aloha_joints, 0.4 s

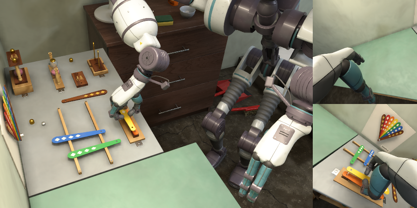R joints -22 130 48 125 60 -75 107, 691 -249 49, -2 -3 -100, 88 -47 0, 5, tips 24 39 134, 27 75 136, 9 55 83. L joints 110 52 -47 109 62 -97 43, 772 273 250, 0 0 -100, -100 0 0, 119, tips 22 14 152, 30 -130 154, 6 -130 154. Torso joints 289. Base. Camera 1324 327 920, -60 -41 -68, -60 80 5
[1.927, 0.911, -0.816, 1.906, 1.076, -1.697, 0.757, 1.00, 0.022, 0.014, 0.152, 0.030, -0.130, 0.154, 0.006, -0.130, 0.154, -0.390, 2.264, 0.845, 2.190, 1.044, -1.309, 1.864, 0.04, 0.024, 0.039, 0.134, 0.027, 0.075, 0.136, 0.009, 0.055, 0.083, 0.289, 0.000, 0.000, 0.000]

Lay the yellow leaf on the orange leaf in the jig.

[1.927, 0.911, -0.815, 1.906, 1.077, -1.696, 0.757, 1.00, 0.022, 0.014, 0.152, 0.030, -0.130, 0.154, 0.006, -0.130, 0.154, -0.391, 2.265, 0.847, 2.193, 1.050, -1.312, 1.872, 0.00, 0.024, 0.043, 0.132, 0.027, 0.071, 0.134, 0.009, 0.055, 0.083, 0.289, 0.000, 0.000, 0.000]
